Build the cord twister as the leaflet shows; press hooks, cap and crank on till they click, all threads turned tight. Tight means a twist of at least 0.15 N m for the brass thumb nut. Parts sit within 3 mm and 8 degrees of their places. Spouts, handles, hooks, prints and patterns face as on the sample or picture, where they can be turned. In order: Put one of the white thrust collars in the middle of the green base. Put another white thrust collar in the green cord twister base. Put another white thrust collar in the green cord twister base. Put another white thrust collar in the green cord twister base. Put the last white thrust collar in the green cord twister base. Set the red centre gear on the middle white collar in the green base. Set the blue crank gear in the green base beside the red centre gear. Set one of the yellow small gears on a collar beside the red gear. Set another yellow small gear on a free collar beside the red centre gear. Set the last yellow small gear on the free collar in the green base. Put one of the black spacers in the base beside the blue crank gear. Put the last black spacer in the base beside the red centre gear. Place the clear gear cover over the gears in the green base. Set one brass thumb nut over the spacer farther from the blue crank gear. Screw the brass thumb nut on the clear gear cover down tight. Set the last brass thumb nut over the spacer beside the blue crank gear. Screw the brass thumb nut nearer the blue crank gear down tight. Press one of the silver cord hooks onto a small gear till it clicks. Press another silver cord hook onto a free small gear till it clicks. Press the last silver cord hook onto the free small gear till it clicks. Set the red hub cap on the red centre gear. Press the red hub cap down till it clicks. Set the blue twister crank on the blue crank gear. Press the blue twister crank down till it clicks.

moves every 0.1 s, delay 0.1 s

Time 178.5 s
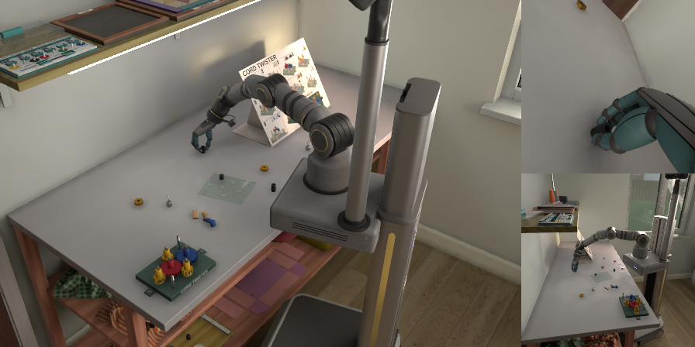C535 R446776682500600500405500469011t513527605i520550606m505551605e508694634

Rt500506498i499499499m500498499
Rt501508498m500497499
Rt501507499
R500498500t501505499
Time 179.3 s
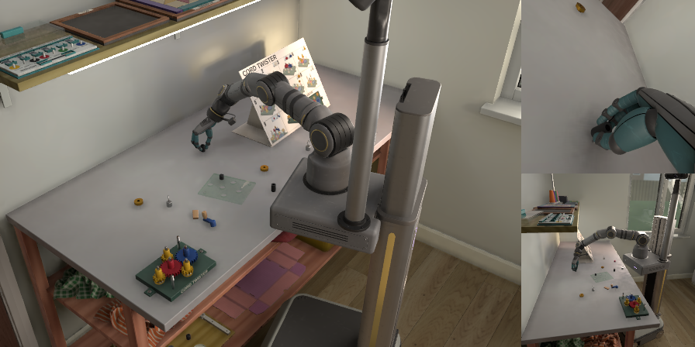C535 R446772680500600500405500469009t513529604i520551605m505551605e508690633

R497481447500494500500
R497485438500493500500
R496489433500493500500
R497491433499493499500
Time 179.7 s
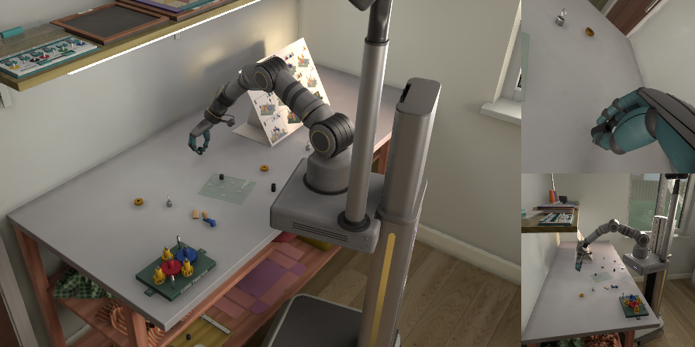C535 R445767658499600501408500462009t513529604i520551605m505551605e507673624

R496492433499493499500
R497492433499492499500
R496492433500492500500
R497492433500492500500
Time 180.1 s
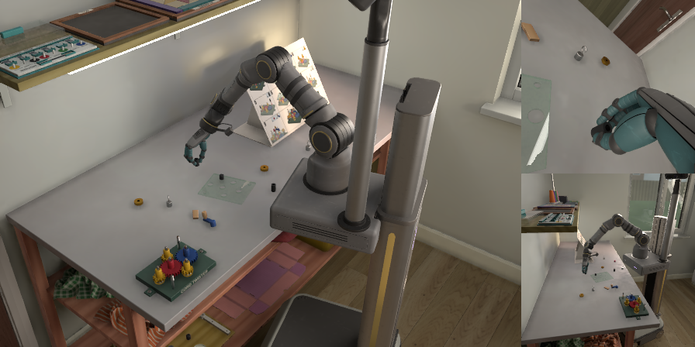C535 R444764638500600500411500455009t513529604i520551605m505551605e508663616

R496492433499492500500e502480473
R496492433499492500500
R496492434499493500500
R497492434500493500500
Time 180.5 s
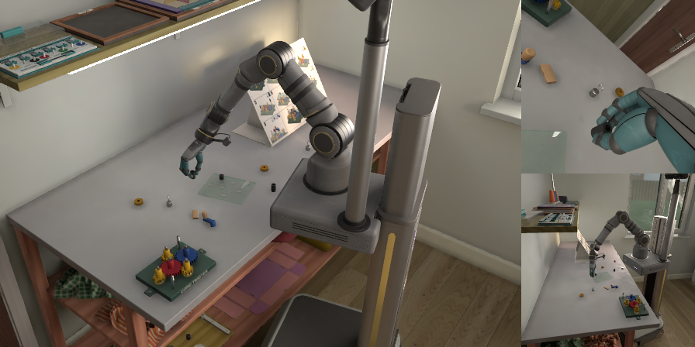C535 R443762616500600500415500447009t513529604i520551605m505551605e510657607

R497492434500493500500
R496491433500492500500
R496491434499492499500
R496491434499492499500
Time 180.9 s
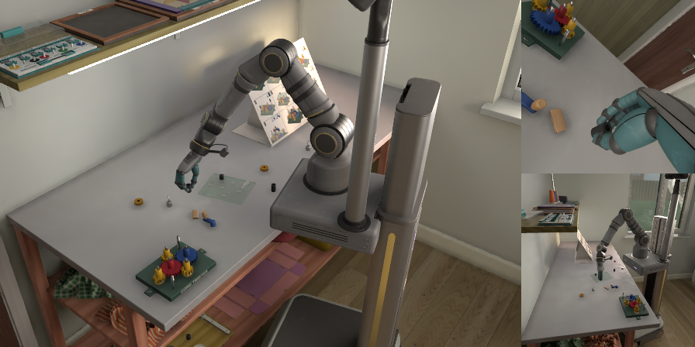C535 R442759591500600500421500439009t513529604i520551605m505551605e511653599

R496492434499492500500
R496492434500493500500
R497492434500493500500
R497492434500493500500
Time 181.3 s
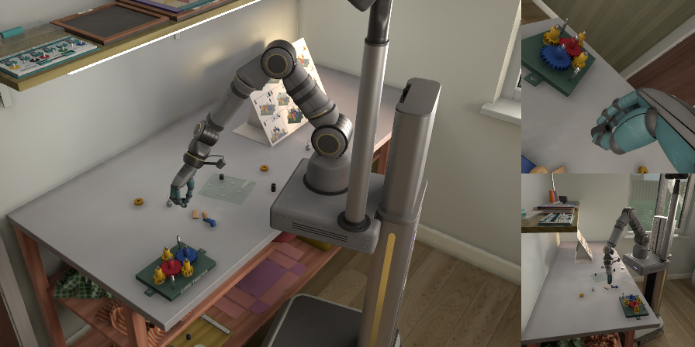C535 R441756571500600500425500433009t513529604i520551605m505551605e511651592

R497493434499492500500
R496496437499493500500
R497502450499494500500
R498507465
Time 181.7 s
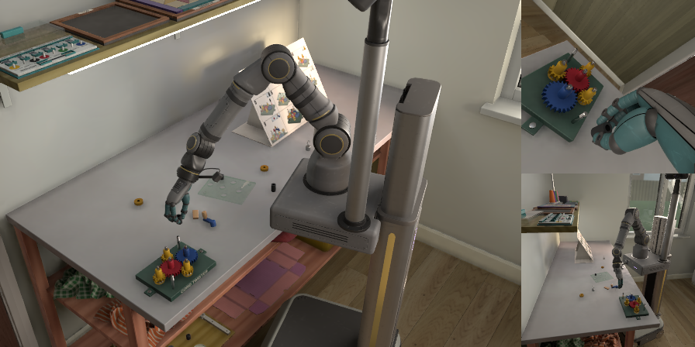C535 R440756548501600500432500427009t513529604i520551605m505551605e508652585

R499507483500498501500
R500504493
hold
hold
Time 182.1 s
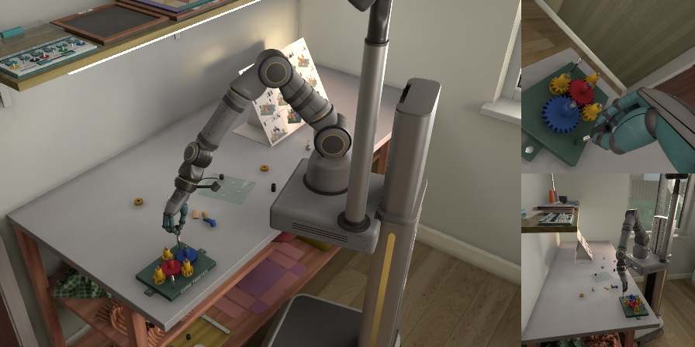C535 R440757545500600500433500426009t513529604i520551605m505551605e507653584

hold
hold
hold
R500500502
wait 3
R501502501500500501500e499501500
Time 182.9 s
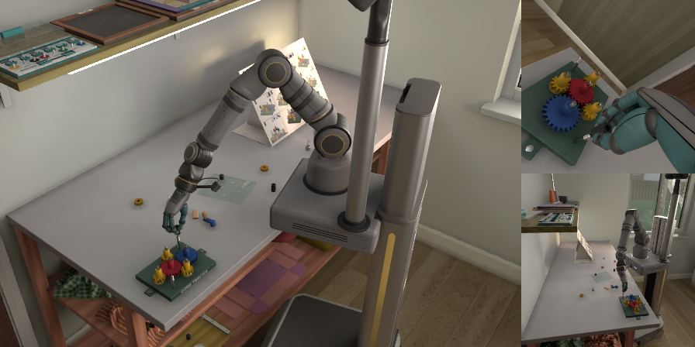C535 R440757545500600500433500426009t513529604i520551605m505551605e507653584

R501505501500500502500e497502506
R501508501500500503500e495504509
R500510501
R500514501
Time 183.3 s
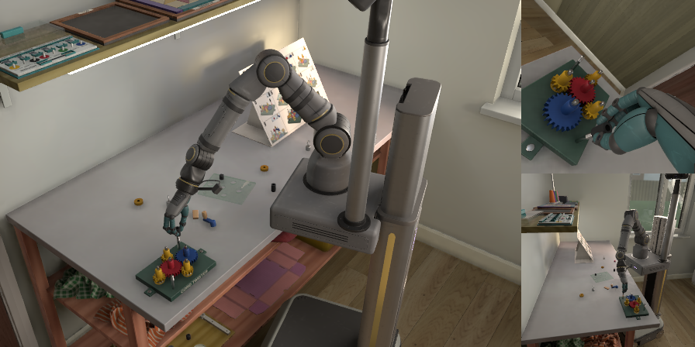C535 R440760545497600500433498426009t513529604i520551605m505551605e505654586

R500518502
R500521501499500500500
R500523501e485519518
R500522501e487517510
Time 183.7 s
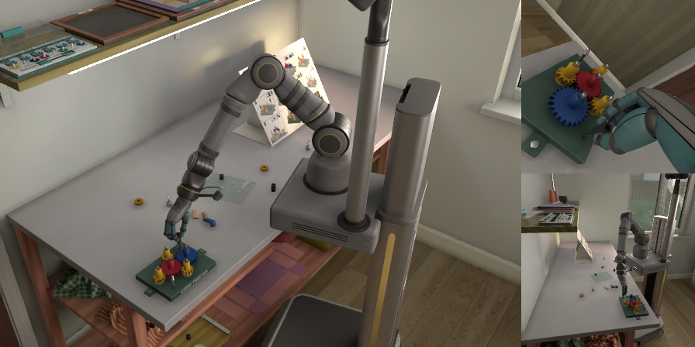C535 R440766545497600499433498426009t513529604i520551605m505551605e501660592

R500520501e489512499
R500513501e494507495
Re497503495
hold
